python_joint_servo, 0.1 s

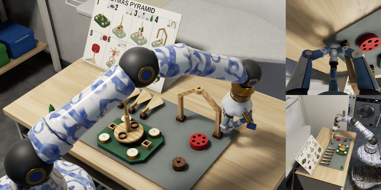R joints 33 57 -9 60 27 64 -157, 590 -317 59, 20 21 -96, -29 94 15, 21, tips 0 -18 146, 16 9 146, -16 9 146. Torso joints 503. Base. Camera -375 -594 959, 67 41 -61, 47 -88 -8
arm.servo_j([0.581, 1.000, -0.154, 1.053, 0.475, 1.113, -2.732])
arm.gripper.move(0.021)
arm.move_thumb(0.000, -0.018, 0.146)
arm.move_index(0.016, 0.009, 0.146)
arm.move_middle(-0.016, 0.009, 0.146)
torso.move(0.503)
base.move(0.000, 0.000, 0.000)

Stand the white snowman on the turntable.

arm.servo_j([0.582, 0.883, -0.194, 1.255, 0.519, 0.993, -2.599])
arm.gripper.move(0.007)
arm.move_thumb(0.000, -0.013, 0.144)
arm.move_index(0.009, 0.005, 0.142)
arm.move_middle(-0.009, 0.006, 0.143)
